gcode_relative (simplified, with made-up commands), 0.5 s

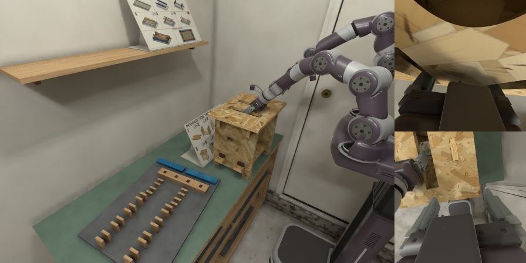R 452 -147 1279, 37 0 -93, 0 -100 0, 94. L 598 3 1155, 63 -1 -78, 2 100 0, 83. Base. Camera 175 1049 1678, 52 -68 -52, -80 -61 0

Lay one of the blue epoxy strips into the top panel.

T1 G91 G1 X0.3 Y-0.1 Z-0.1
T2 G91 G1 X1.2 Y0.9 Z1.3 A1.4 B-0.6 C0.3 S94.0
